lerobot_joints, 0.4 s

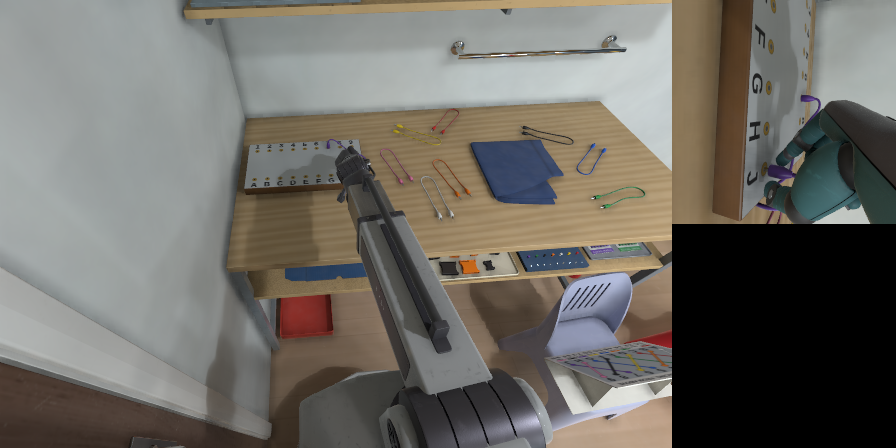R joints -7 80 101 -24 -28 -28, 782 36 881, 41 -56 -72, 81 59 0, 2, tips 15 34 122, 17 67 123, 7 33 77, -8 29 68, -18 31 61. Torso joints 635. Base. Head -5 53. Camera 28 165 1606, 60 -5 -80, -8 -100 0
{"j1.pos": -7.3, "j2.pos": 80.2, "j3.pos": 100.5, "j4.pos": -23.9, "j5.pos": -28.4, "j6.pos": -28.3, "grip.pos": 2, "thumb_x.pos": 15.2, "thumb_y.pos": 33.5, "thumb_z.pos": 122.0, "index_x.pos": 16.6, "index_y.pos": 67.1, "index_z.pos": 123.0, "middle_x.pos": 6.6, "middle_y.pos": 33.4, "middle_z.pos": 77.5, "ring_x.pos": -8.0, "ring_y.pos": 29.2, "ring_z.pos": 68.4, "little_x.pos": -17.9, "little_y.pos": 30.7, "little_z.pos": 60.8, "t1.pos": 634.6, "forward.pos": 0.0, "left.pos": 0.0, "turn_left.pos": 0.0, "pan.pos": -4.6, "tilt.pos": 53.2}

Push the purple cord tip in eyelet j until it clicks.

{"j1.pos": -7.5, "j2.pos": 81.1, "j3.pos": 99.3, "j4.pos": -24.8, "j5.pos": -29.0, "j6.pos": -28.0, "grip.pos": 4, "thumb_x.pos": 15.3, "thumb_y.pos": 31.6, "thumb_z.pos": 122.1, "index_x.pos": 15.7, "index_y.pos": 64.5, "index_z.pos": 123.0, "middle_x.pos": 6.6, "middle_y.pos": 36.4, "middle_z.pos": 86.0, "ring_x.pos": -8.3, "ring_y.pos": 29.7, "ring_z.pos": 75.8, "little_x.pos": -18.2, "little_y.pos": 32.1, "little_z.pos": 67.2, "t1.pos": 634.6, "forward.pos": -0.1, "left.pos": 0.1, "turn_left.pos": 0.0, "pan.pos": -4.7, "tilt.pos": 53.2}
